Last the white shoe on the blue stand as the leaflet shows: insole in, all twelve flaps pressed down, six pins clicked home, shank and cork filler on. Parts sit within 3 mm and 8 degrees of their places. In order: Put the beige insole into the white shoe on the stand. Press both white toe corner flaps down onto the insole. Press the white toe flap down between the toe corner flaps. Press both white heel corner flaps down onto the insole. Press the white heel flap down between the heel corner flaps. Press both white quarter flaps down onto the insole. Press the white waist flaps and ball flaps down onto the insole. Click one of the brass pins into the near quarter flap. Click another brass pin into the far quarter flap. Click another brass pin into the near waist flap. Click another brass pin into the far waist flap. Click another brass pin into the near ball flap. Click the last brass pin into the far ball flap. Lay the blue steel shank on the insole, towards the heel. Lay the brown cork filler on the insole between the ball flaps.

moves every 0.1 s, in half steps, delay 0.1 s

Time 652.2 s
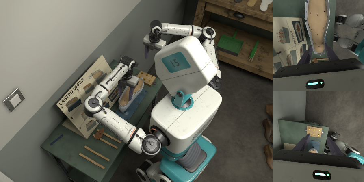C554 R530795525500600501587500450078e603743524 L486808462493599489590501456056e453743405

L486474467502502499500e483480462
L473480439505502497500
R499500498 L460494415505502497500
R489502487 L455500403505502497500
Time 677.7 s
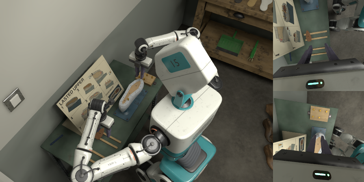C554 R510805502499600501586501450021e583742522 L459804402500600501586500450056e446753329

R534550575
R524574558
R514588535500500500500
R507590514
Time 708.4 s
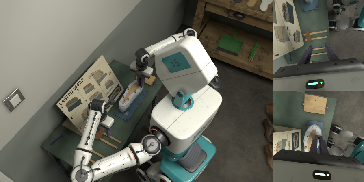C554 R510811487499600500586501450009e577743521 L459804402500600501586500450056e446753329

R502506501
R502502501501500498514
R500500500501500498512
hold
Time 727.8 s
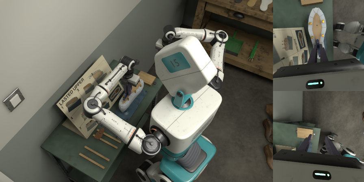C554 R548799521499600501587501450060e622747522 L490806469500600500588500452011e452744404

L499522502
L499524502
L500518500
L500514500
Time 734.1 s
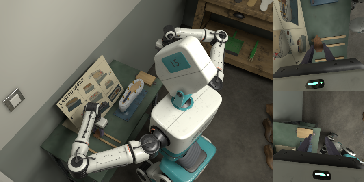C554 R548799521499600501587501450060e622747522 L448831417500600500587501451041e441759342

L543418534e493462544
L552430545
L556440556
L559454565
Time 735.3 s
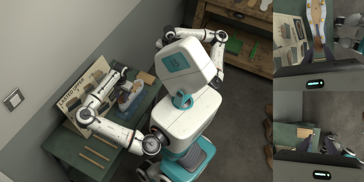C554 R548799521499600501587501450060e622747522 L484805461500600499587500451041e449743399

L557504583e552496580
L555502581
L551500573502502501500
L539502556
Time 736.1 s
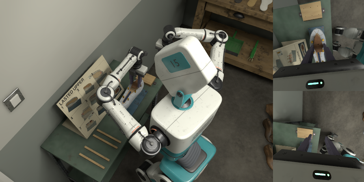C554 R548799521499600501587501450060e622747522 L502806485499600500586500450041e465744420

hold
hold
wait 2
L498514499
L498526499501498498500
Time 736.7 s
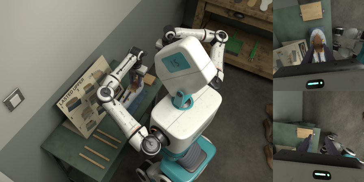C554 R548799521499600501587501450060e622747522 L501807485499600500586501450041e465744420

L498526499
L498518499
L500514500
L500512500500500500514
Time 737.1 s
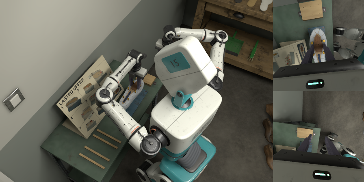C554 R548799521499600501587501450060e622747522 L501811485500600500587500451041e464747420

L500506500500500500508
hold
hold
hold
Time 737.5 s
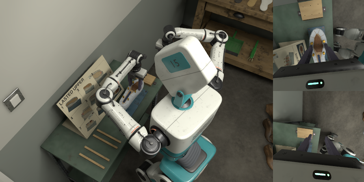C554 R548799521499600501587501450060e622747522 L501812485500600500587500451053e464747420

hold
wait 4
L500480500
L501458496500500500540e505470497
L501436482500500500540
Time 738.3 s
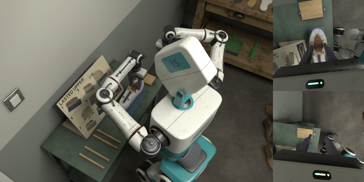C554 R548799521499600501587501450060e622747522 L501811485500600500587500451049e464747420

L499424463499500502540
L498428446499500502540
L500442438498500499526
L499460450
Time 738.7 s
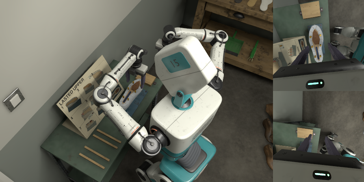C554 R548799521499600501587501450060e622747522 L501796478499600501587501451092e462738414

L500474469
L500488485
hold
hold
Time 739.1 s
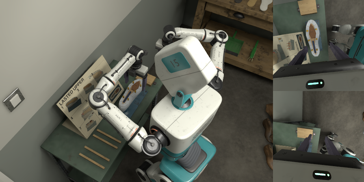C554 R548799521499600501587501450060e622747522 L501789470500600500587500451100e459735409

hold
hold
hold
hold
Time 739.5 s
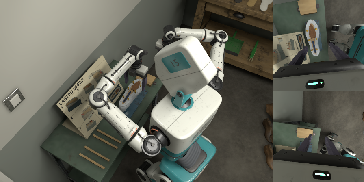C554 R548799521499600501587501450060e622747522 L501789470500600500587500451100e459735410

hold
hold
hold
hold
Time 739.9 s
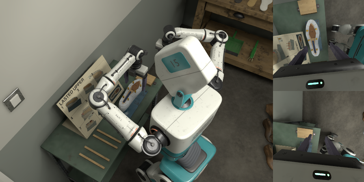C554 R548799521499600501587501450060e622747522 L501789470500600500587500451100e459735410

hold
hold
hold
hold
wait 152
done
